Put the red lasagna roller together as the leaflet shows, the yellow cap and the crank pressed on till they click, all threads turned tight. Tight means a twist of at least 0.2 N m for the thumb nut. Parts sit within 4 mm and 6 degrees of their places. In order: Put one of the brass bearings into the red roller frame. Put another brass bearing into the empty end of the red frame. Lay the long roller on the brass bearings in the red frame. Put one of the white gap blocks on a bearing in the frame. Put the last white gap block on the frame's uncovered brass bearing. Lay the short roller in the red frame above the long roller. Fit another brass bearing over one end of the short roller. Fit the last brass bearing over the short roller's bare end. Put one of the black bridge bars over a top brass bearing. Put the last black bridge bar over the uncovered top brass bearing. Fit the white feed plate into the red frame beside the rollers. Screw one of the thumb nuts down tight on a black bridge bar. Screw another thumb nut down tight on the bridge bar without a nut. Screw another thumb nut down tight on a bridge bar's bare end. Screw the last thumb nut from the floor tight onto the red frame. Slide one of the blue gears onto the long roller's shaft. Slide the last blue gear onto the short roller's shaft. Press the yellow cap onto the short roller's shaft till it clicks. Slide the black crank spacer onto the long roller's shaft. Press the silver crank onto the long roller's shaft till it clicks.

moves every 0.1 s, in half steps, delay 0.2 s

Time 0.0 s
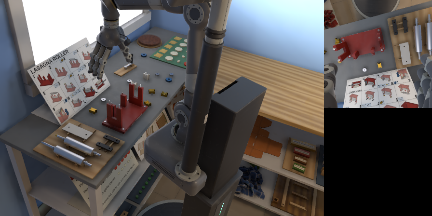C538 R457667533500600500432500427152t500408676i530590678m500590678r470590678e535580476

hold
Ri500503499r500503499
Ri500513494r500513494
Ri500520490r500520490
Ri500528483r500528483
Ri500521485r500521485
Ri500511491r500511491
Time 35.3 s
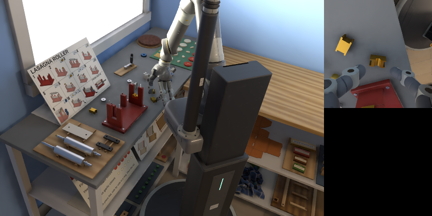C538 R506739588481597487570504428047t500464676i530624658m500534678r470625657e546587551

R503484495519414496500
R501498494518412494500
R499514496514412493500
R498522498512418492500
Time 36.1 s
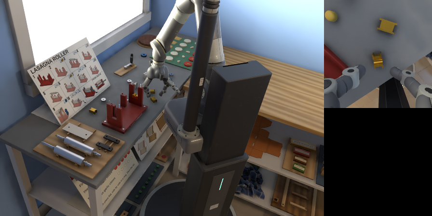C538 R506739586499600498589502545047t500464676i530624657m500534678r470625657e544587549

R500504500502494498500
hold
R502500500500500500500
R502500500
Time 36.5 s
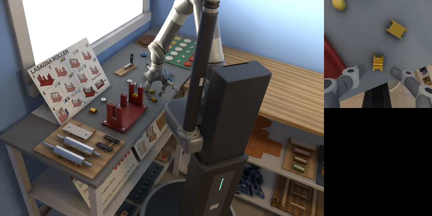C538 R506741586500600500583500556047t500464676i530624657m500534678r470625657e543588550

hold
R500506500t500505500m500495500
R500522500500502500500
R502530500m500495500
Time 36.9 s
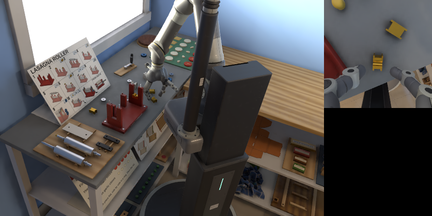C538 R506741586500600500583500556046t500464676i530624657m500534678r470625657e543588550

R502528500500502500500t500501500m500498499
R500518500t500505499i500497503m500491498r500497502
Rt500502500i500499500m500497499r500499500
Rt500507499i500497503m500490498r500496503
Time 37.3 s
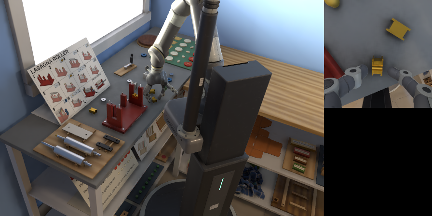C538 R506747586500600500584500555036t500469676i530624657m500528678r470625657e540590554

Rt500512497i500495504m500484495r500494505
Rt500500501i500505496m500504502r500502498
Rt500502502i500505495m500501503
Rt500504499i500505496m500493498r500502498
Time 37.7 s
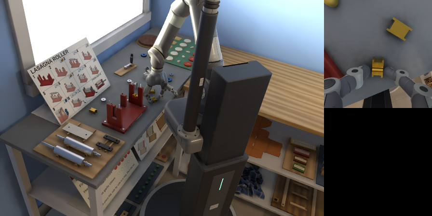C538 R506747586500600500584500555017t500476674i530618663m500517675r470619661e540590555

Rt500515495i500499500m500476490r500497503
Rt500523490i500495504m500466483r500495505
Rt500522491i500493506m500470485r500492506
Ri500494504r500492506
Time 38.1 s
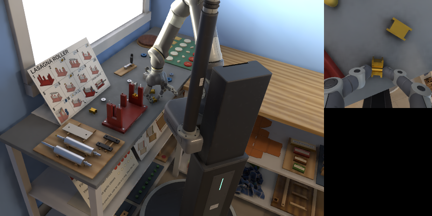C538 R506747586500600500584500555015t500477675i530618663m500516676r470621660e540590554

Ri500496503r500492506
Ri500496503r500492505
Ri500495503r500492505
Ri500498501r500492505
